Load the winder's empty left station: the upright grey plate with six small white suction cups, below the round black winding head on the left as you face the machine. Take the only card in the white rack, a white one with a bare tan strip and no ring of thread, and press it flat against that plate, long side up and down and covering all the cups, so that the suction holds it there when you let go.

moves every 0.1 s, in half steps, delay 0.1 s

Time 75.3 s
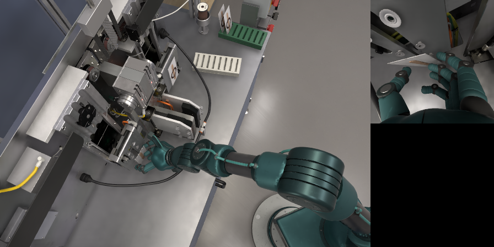C569 R439744304429568519553533578037t500445643i535517647m512499640r488501641l465483619

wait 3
Rt500503501i500501500
hold
hold
Rt500503501i500501500
Rt500503501
Rt500503501
Rt500503501i500501500
Rt500504501
hold
Rt500504500i500501500
hold
Rt500503500
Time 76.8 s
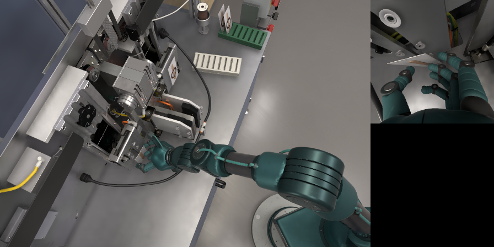C569 R439744304429568519553533578029t500453644i535519647m512499640r488501641l465483619

Rt500503500i500501500
hold
Rt500503501
Ri500501500
hold
Rt500502500
Rt500502500i500501500
hold
hold
Ri500501500
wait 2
R498500500502506500500i500501500
R498500500502510500500
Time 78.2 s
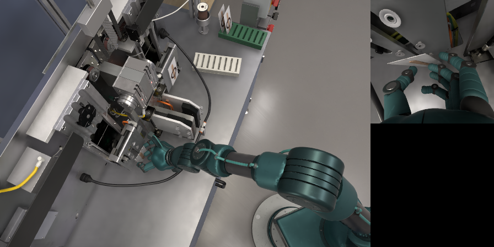C569 R439744304429568520553532578025t500456645i535521647m512499640r488501641l465483619

R498500498500514498500
R498500500500520498500i500501500
R497500495500522498500
R499502494499522496500
